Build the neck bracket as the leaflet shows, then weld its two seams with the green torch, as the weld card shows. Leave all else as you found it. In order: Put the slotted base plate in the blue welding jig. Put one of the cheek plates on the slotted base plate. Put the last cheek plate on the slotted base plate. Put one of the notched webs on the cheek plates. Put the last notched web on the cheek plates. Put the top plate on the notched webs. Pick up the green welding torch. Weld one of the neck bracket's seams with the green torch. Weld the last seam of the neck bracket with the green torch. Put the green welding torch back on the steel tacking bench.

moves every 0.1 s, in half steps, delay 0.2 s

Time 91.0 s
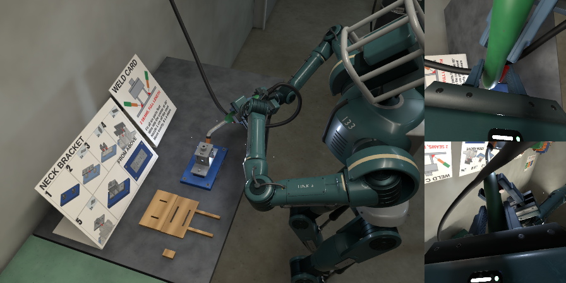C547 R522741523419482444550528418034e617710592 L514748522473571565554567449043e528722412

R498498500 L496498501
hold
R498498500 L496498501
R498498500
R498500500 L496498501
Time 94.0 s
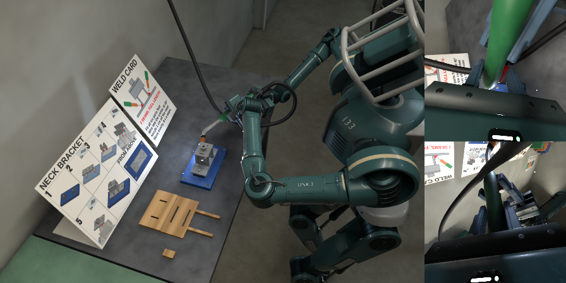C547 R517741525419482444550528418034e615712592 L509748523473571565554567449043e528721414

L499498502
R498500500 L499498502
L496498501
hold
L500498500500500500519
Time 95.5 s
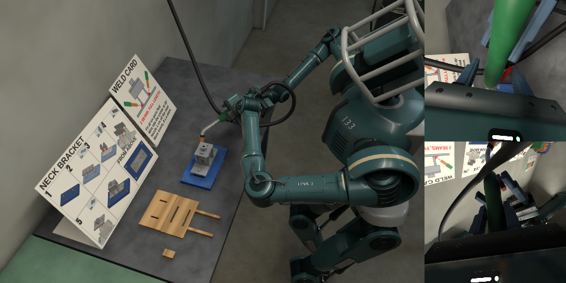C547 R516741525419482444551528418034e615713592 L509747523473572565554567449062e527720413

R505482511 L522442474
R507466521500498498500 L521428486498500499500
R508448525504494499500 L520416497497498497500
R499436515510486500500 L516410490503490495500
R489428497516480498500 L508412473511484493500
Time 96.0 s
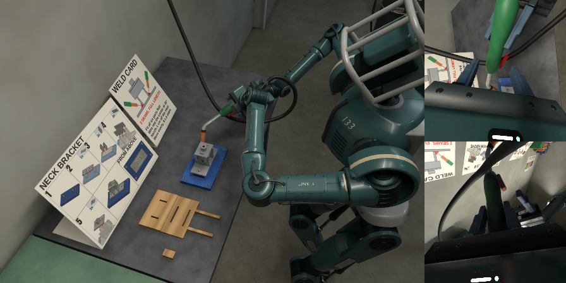C547 R517733530420484442553529420034e618704593 L514730518473572564555566449062e525711411

R483428482520478497500 L498420459515482494500
R482432476520476499500 L497426455517480494500
R482438476520478499500 L497436455517480494500
R479442474520480497500 L496446458517484494500
R480444468520482497500e459522502 L492454459517486494500
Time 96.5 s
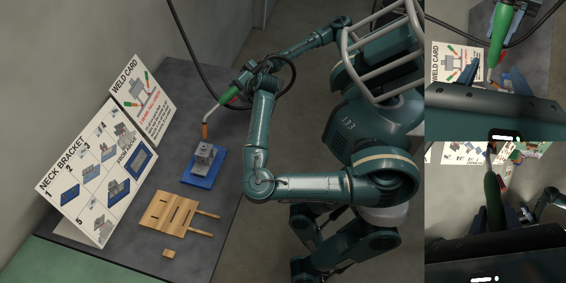C547 R513715525436499423568544442034e618701593 L514708508466565568567568468062e524705404

R478446462522482497500 L489460457519484493500
R479448456526482498500 L487464454521484493500
R478452452526482496500 L486468450523488492500
R477454448528484495500 L484474444525490492500e511534446
R477460442528486495500 L483480440525490492500e516540440
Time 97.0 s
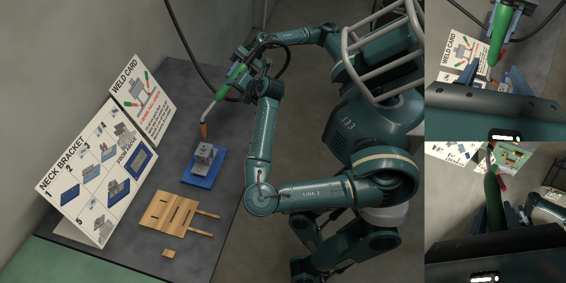C547 R507702514452521415578554469034e601706591 L511697496460554574574567491062e524707392

R480466435530488495500 L482488434527492491500e524544430
R481474431532488494500 L483496430527494491500e533552424
R480486427532490496500 L480508427529498491500
R479496423532494496500 L477518425529500493500
R478508421532496494500 L477530423530502495500
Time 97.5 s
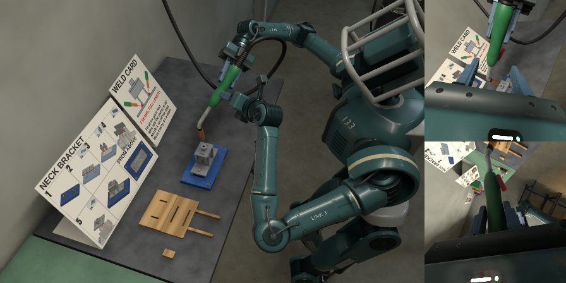C547 R501695496464549420583556497034e575699582 L506695477459537583579560513062e532720372

R480516418532498494500 L479538423532502496500
R480526420532500494500 L477548425532502496500
R479534423532502494500 L476556428532504496500
R477540425530504497500 L473562431532506496500
R478546429530506497500 L472568435531506499500
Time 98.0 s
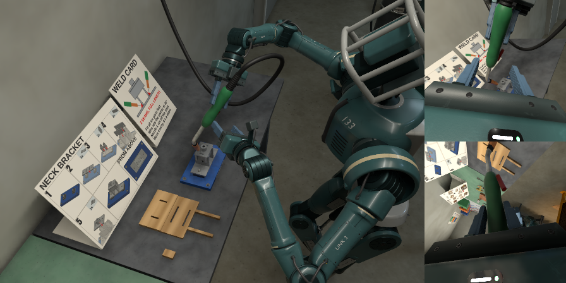C547 R495700476468570437585551514034e558689568 L500705458461516591582551526062e551734354

R479552433528508495500 L471570439529506499500
R480554435526508496500 L472570443527506500500
R483546449520508497500 L478560454523506501500
R489530464514506499500 L486542470516506500500
R496516483508504498500 L495522487509504502500
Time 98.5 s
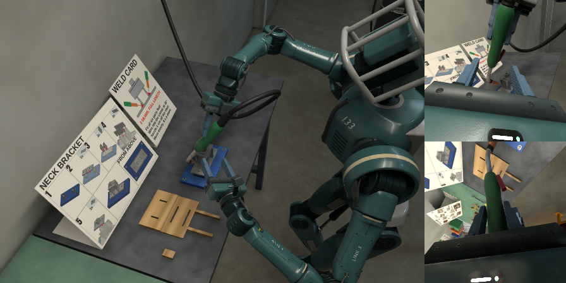C547 R488715456466586461587545522034e544682542 L492726439467490594585541535062e573754355

L499508496
R502498501
R502496500501500498500
hold
R502496500501502498500
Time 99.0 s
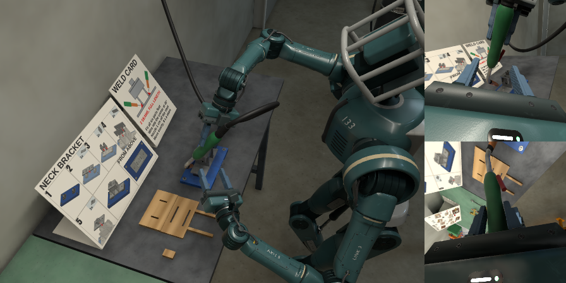C547 R487718454465587464587544523034e542682539 L491729438468486594585540535062e575757358

hold
R502496501501502498500
hold
R502498501501502498500 L499502504502500500500
R503502503503504497500 L497506513506496499500
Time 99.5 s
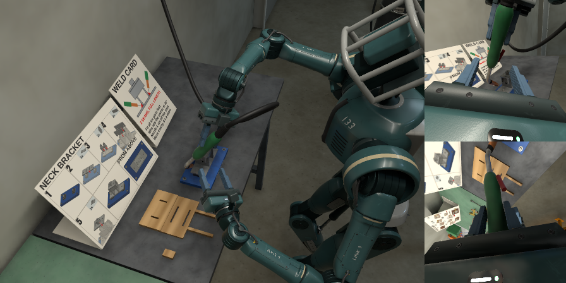C547 R487718454465587465587544523034e542682538 L491729438468486594585540535062e575757358

R501506506505506497500 L496510524512492499500
R502506508 L494512532516490500500
R502506510504504499500 L493510537518486500500
R502508510 L496510540518484498500
R504508507 L497510540518484498500
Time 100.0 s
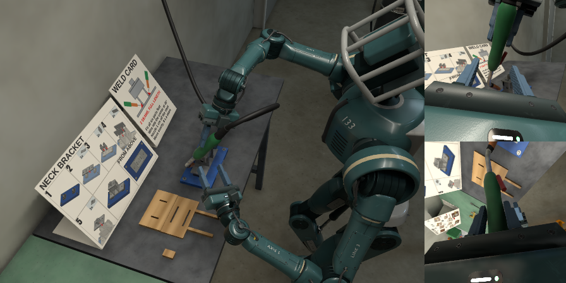C547 R488720455465588468588543522034e542681538 L490731443463477590583536544062e576762364

R504508509501502498500 L495510538518484498500
R504506509 L495508538518484498500
R504504509501504498500 L493504539516486498500
R504504507 L489502540512488499500
R504502507 L487496538508492500500
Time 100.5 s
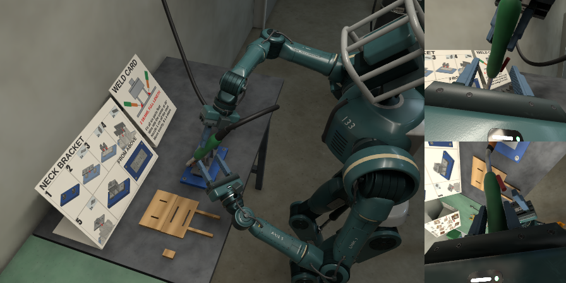C547 R488723458465588469588543521034e543683541 L488733456448462577574524562062e583772384

R503502505 L484492535
R503500503 L484490529
L486492520
L494494510
R502496501
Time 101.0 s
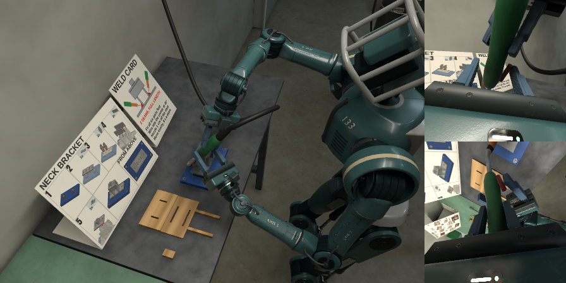C547 R488724459465588470588542521034e543683542 L484732464446459573572522566062e579773393

hold
hold
R500496500
R498496499 L500498498501500498476
hold
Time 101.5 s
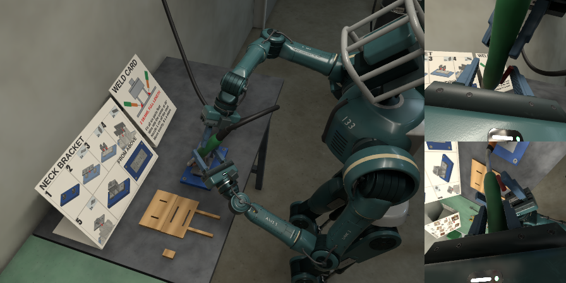C547 R488724459465588470588542521034e543683542 L484731465446460574572522566062e579772393

R501498498
R506498499 L501500498
hold
L502498500
R504496501 L502498500
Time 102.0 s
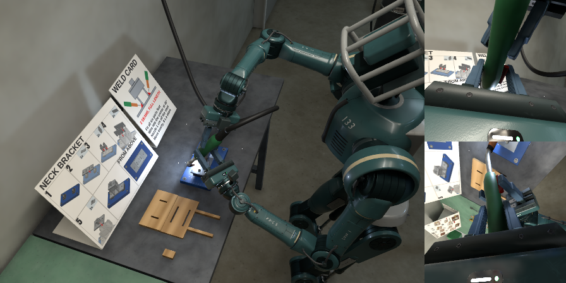C547 R488724458464588470588543521034e543683541 L484731464445460573573521566043e579773393

R506496500
L504498499
R506498499
R506498499 L504500499
R506498499 L504500499
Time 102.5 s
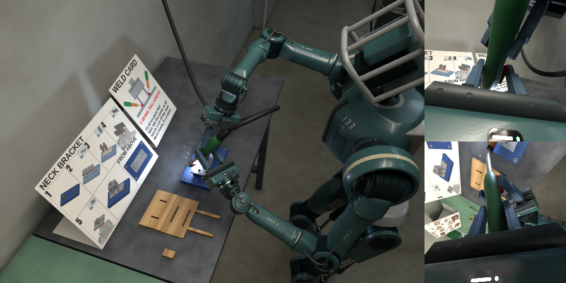C547 R489724458464588470588543521034e543683541 L484731464445460573572521566043e579773392

R506496499 L504498499
R506496499
L504500499
R506498499
L504500499
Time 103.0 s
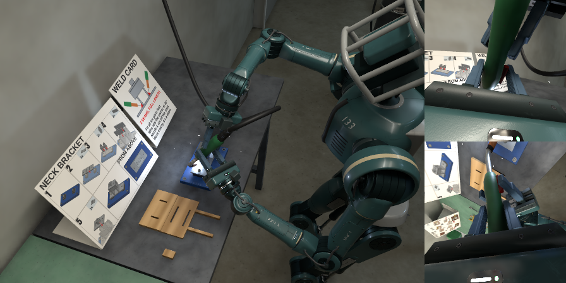C547 R490724458464588470588543521034e543683541 L485731464445460573572521566043e580773392

R506496499
R506496499 L504498499
R506496499
R506496499 L504498499
R506496499 L504498499
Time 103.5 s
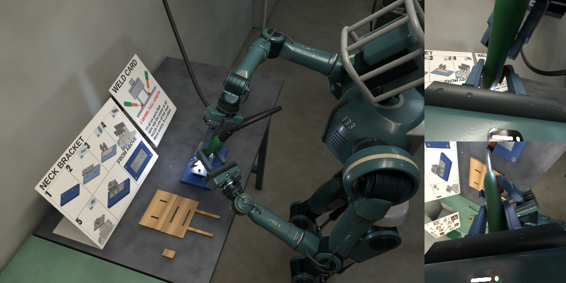C547 R490724458464588470588543521034e543683542 L486731463445460573572521566043e581773391

R506496499 L504498499
hold
R504498501
hold
hold
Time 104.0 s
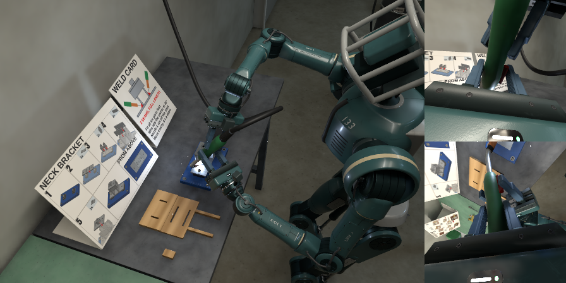C547 R491724457464588470588543521034e543683542 L487731463445460573572521566043e581773391

hold
R504498499 L502500500
R506498499 L504500499
R508496498 L506500499
R506496499
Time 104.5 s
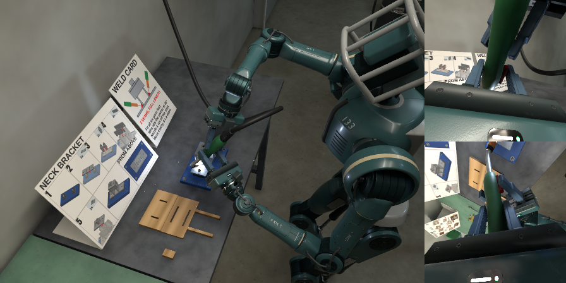C547 R492724457464588470588543521034e543683542 L487731463445460573572521566043e582773391

R506498499 L502500500
L502500500
R506496499 L504500499
R506496499 L504498499
R506496499 L504498499
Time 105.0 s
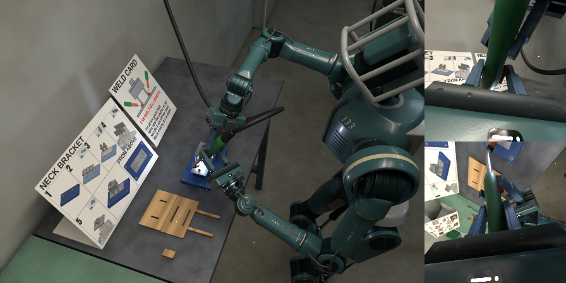C547 R492724457464588470588543521034e543683542 L488731463445460573572521566043e583773390

R506496499
L504498499
R506496499
R506496500 L504500499
R506498499
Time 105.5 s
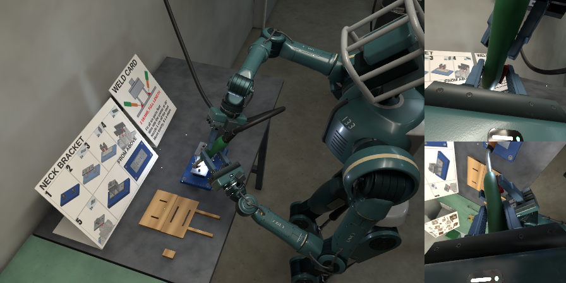C547 R493724457465588470588543521034e543682542 L489731462445460573572521566043e583773390

R506498499 L502500500
L502500500
R506496499 L504498499
R506496499 L504498499
R506496499
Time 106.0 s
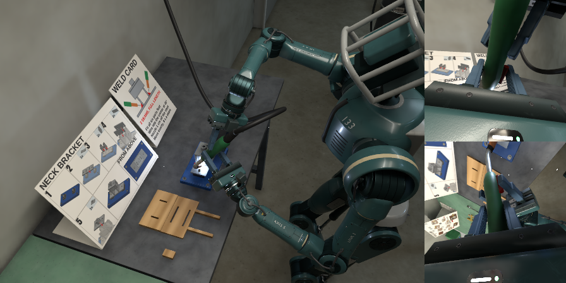C547 R494724456464588470588543521034e543682542 L490731462445460573572521566043e584773390

R506498499 L504500499
R506498499
R506496499 L504498499
R506496499
L502498500
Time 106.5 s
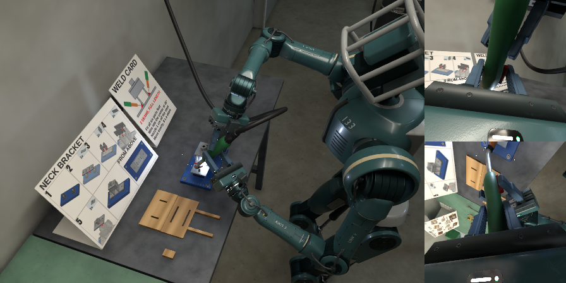C547 R495724456464588470588543521034e543682542 L491731462445460573572521566043e585774389

R506498499 L502500500
L504500499
R506496499
R506496499 L504498499
R506496499
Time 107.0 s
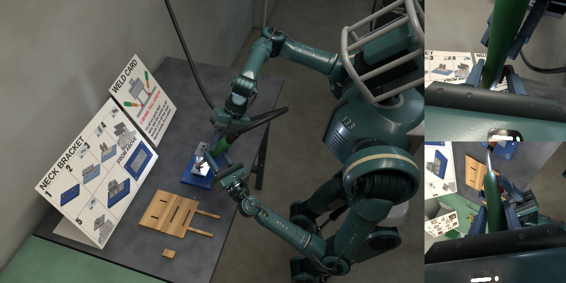C547 R496724456465588470588543521034e543682542 L491731462445460573572521566043e586774389

R506496499 L504500499
hold
R506496499 L502500500
R506496499 L504500499
R506496499
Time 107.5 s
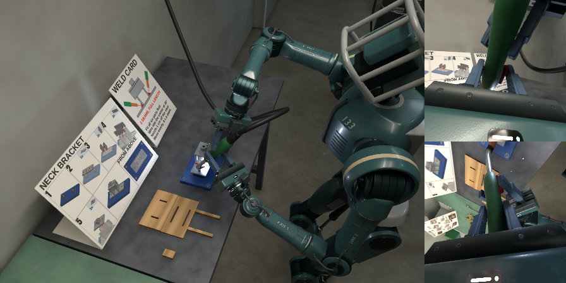C547 R497724455464588470588543521034e543682542 L492731461445460573572521566043e586774388

R506496499 L502498500
L504500499
R506496499
R506496499 L504500499
R506496499
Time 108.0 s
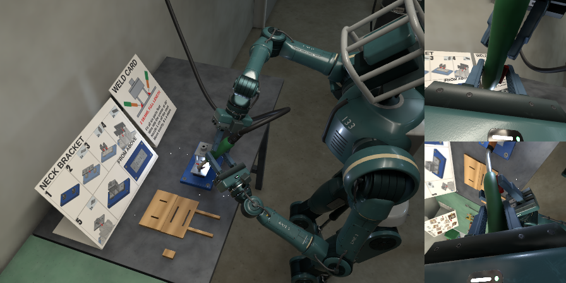C547 R497724455465588470588543521034e543682542 L493731461445460573572521566043e587774388

R506496499 L504498499
R506496499
R506496500 L504500499
hold
R506496499 L501500498
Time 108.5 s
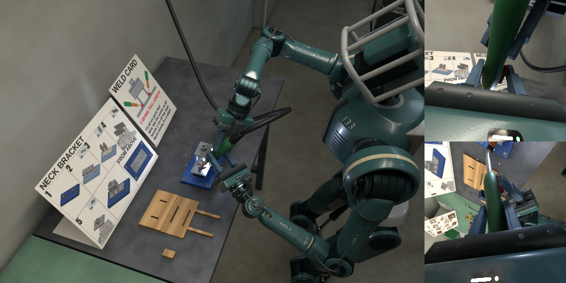C547 R498724455465588470588543521034e543682542 L494731461445460573572521566043e588774387

L501498498
R506496499 L503498497
R506496500 L504500499
R506498500 L504500499
R506496500501502498500
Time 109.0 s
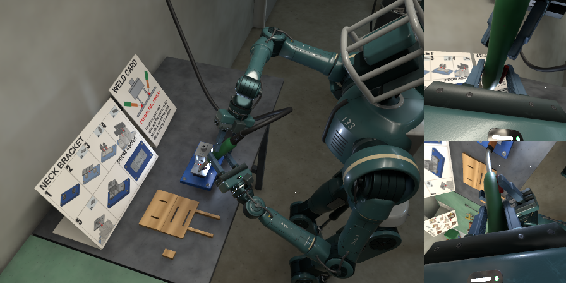C547 R499724454465588470588543521034e543682542 L495731460445460573572521566043e589774387

R506496499 L504498499
hold
R506496499 L504500499
R506498500
R506496499 L504500499
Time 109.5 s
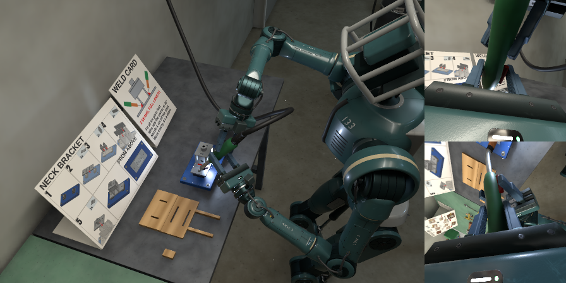C547 R500724454465589470588543521034e543681542 L496731460445460573572521566043e589774387

R506496499
L501498498
hold
L500500500500500500519
hold
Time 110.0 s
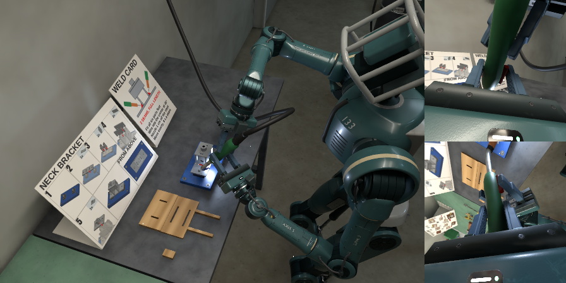C547 R501724454465588470588543521034e543681542 L496731460445460573572521566043e590774386

hold
L502498500
hold
hold
hold
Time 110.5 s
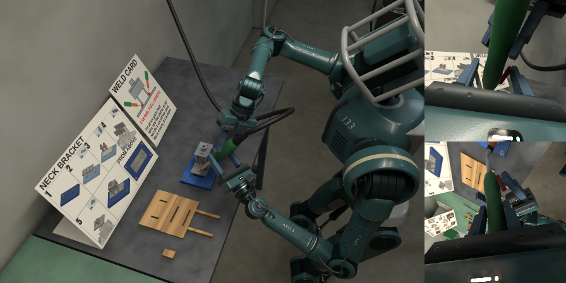C547 R501724454465589470588542522034e543681542 L496731460445460573572521566062e590774386

R502496500 L511506485
R501494496 L521512468
R500488490 L527514452
R497478486 L531514441
R494458485502498500500 L538520437
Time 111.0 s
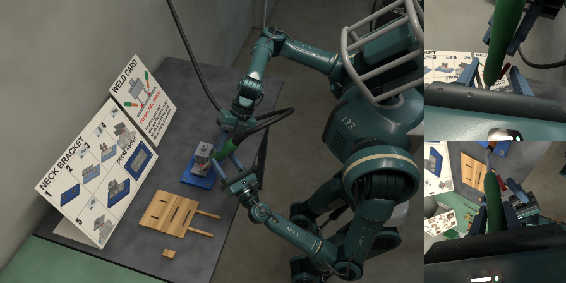C547 R500724453465589470588542522034e543681541 L500733453445460573572521566062e596774384

R493438487503494503500 L542526438500500500540
R497436513502486510500e514472513 L542514436500500502540
R504448542504476516500e524482548 L537496433500500502540
R507460562504472517500e529498567 L527474442500500500538
R511470567504472517500e532506570 L517460451
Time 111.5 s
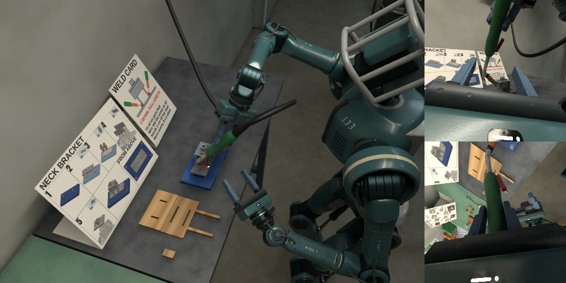C547 R499710455462586467581549533034e546676543 L511737436445460573572521566081e612772377

R511480567506472517500e536512571 L509458461
R511484569506470517500e540518570 L505462470
R511488571506470517500e544522569 L503472481
R511490571506470517500e548524569 L503482487
R511492571506470517500e551526564 L502490493
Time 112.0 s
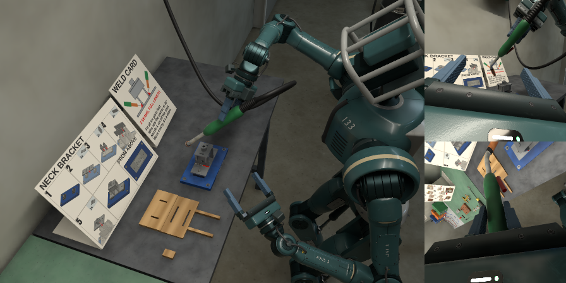C547 R502705474457580457557560556033e556681563 L513727426445460573572521566110e614768368

R511496569506470517500e554526559
R511500569506472517500
R513502569506470517500
R513504571507470519500 L500500500
R511508571507470519500
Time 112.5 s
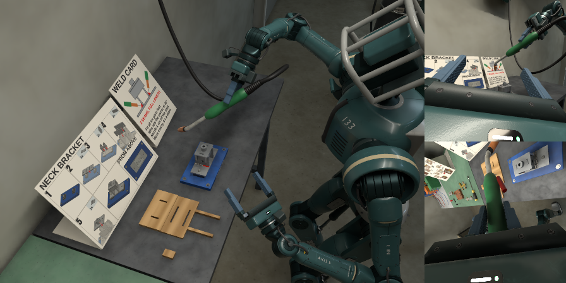C547 R505705493458574447527566571033e571689579 L513726425445460573572521566110e614767367

R513512569507470519500
R513514569507470519500
R513516569507470519500
R511518571507470519500
R511522571507470519490
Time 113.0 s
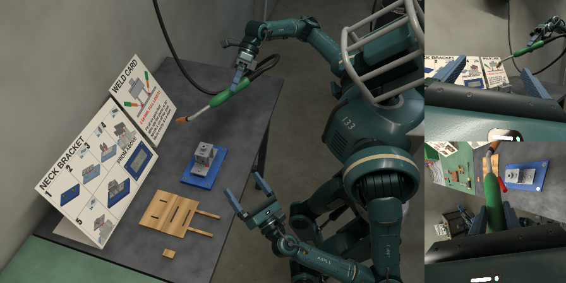C547 R508710512462568437492565576032e587697588 L513726425445460573572521566110e614767367

R513526571509470520500
R513530569509470520500
R513532571507468521500
R511534571507468521500
R511538571507470521500
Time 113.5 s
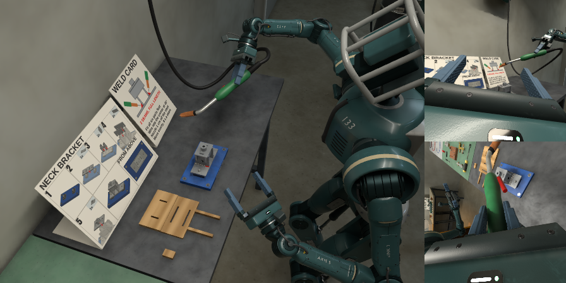C547 R512718532470564430459558570032e598701591 L513726425445460573572521566110e614767367

R513542571507470521500
R513544571507470521500
R513548571507470521500
R513552571507470521500e494504500
R511554571508468523500e487508497
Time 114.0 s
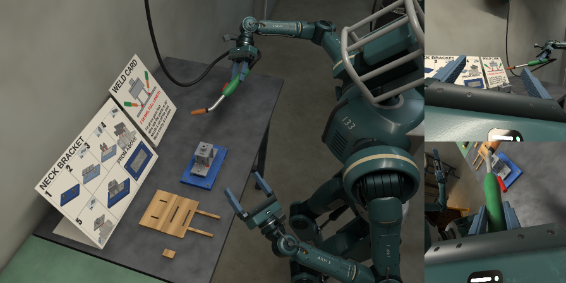C547 R516731552480562424430545556032e602704592 L513726425445460573572521566110e614767367

R512556573508468523500e484510496
R513562571508470523500
R511564571506470523500
R511568571505468521500
R511572567507470521500
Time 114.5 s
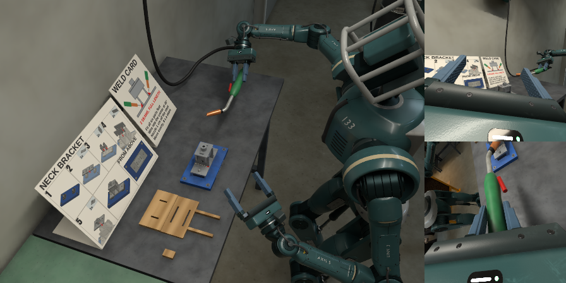C547 R520748572491562422410528533032e596708590 L513726425445460573572521566110e614767367

R506578550506478517500
R505580530505486511500
R501574512
R499566504
R498548500
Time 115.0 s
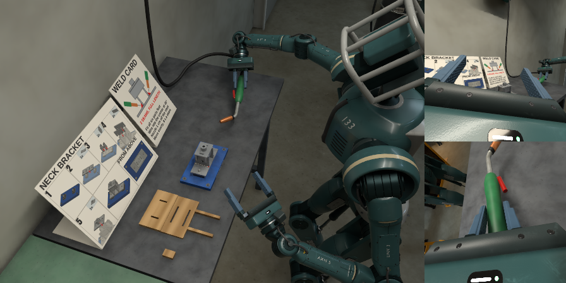C547 R522769583498564423403517517032e583716584 L513726425445460573572521566110e614767367

R500532500
R500522500
R500516500
R500510500
hold
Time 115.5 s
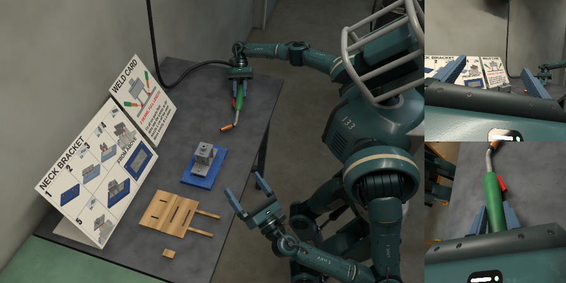C547 R522778583498563423403517516032e579721581 L513726425445460573572521566110e614767367

hold
hold
R498500500501498504518
hold
hold
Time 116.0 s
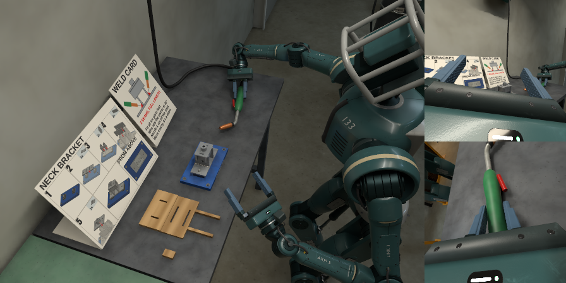C547 R522779583498563423403516516032e579721580 L513726425445460573572521566110e614767367

hold
hold
hold
hold
hold
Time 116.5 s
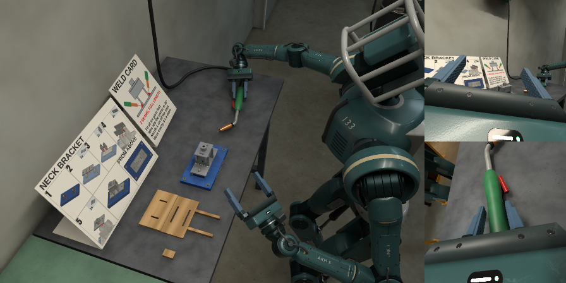C547 R522779583498564423402515515048e579721580 L513726425445460573572521566110e614767367

R502500500
R502484500
R500462502500500500540
R499436504500500500540
R502418508500500500540
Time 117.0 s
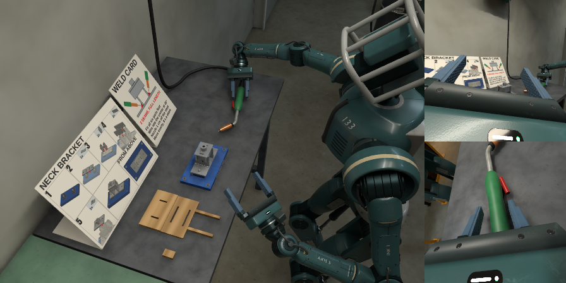C547 R522775583498564423402515515054e581719582 L513726425445460573572521566110e614767367

R501412514500500500540
R502414516500500500538
R501434512
R500458508
R499480504
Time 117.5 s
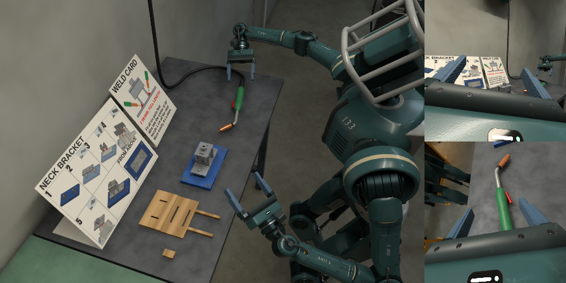C547 R522753587497564423402515516099e585711586 L513726425445460573572521566110e614767367

hold
hold
hold
R500500500
hold
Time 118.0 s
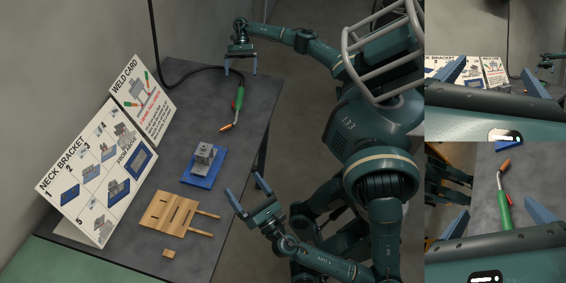C547 R522751587497564423402515516110e585710586 L513726425445460573572521566110e614767367

hold
hold
hold
hold
hold
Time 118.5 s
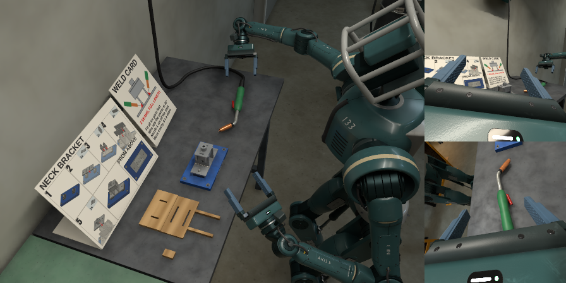C547 R522751587498564423402515516110e584710586 L513726425445460573572521566110e614767367

hold
hold
hold
hold
hold
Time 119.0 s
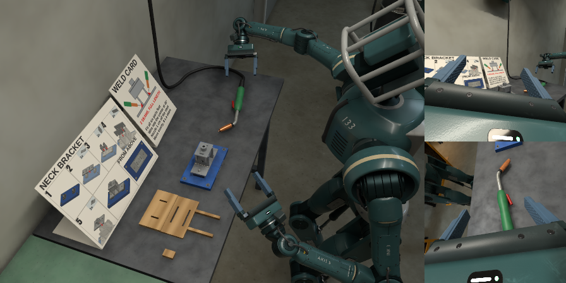C547 R522751587498564423402515516110e584710586 L513726425445460573572521566110e614767367

done
